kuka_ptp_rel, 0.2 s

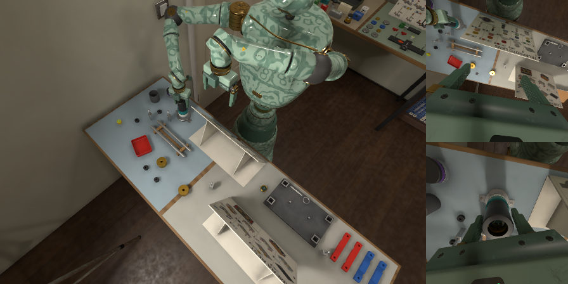R joints 91 59 -120 107 97 -69 51, 400 -320 901, -1 1 -100, -33 94 1, 61. L joints 127 3 -101 65 164 -120 101, 476 -2 1293, 0 0 -100, 0 100 0, 110. Torso joints 407. Base. Camera 923 337 1941, -38 -30 -87, -65 76 2

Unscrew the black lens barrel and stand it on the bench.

R: PTP_REL {A1 0.15, A2 -0.15, A3 -0.17, A4 -0.19, A5 0.29, A6 -0.10, A7 23.39}
L: PTP_REL {A1 -0.02, A2 0.02, A3 0.00, A4 0.05, A5 -0.04, A6 0.04, A7 0.00}
